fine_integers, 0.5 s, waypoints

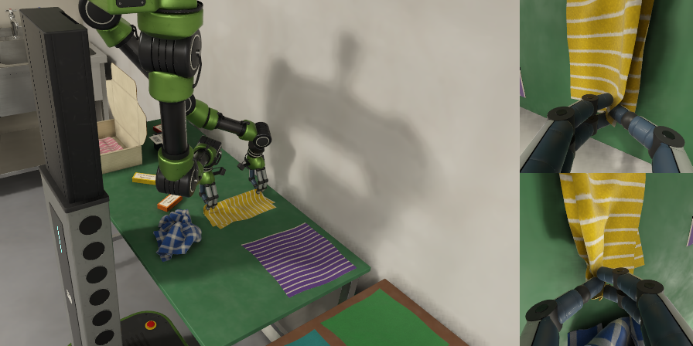R 359 18 45, 1 -39 -92, 0 -92 39, 0, tips 0 -12 143, 12 -2 145, -12 0 144. L 588 18 43, 1 -40 -92, 0 92 -40, 0, tips 0 11 144, 12 -1 147, -12 1 145. Base. Camera -410 -1186 1071, 54 66 -52, 80 -59 9
35870,1817,4450,27455,5,167,0,0,-1150,14274,1151,-192,14538,-1151,32,14436,58760,1850,4289,-36,30690,-6330,0,0,1120,14400,1151,-82,14665,-1152,146,14502,0,0,0

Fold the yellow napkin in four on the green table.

35765,4400,3381,26885,50,13,0,0,1062,13006,1151,-2116,13362,-1151,-1678,13433,58890,4391,3228,-64,30553,-7134,0,0,-1546,12881,1152,2225,13294,-1151,2004,13366,8,-8,-1
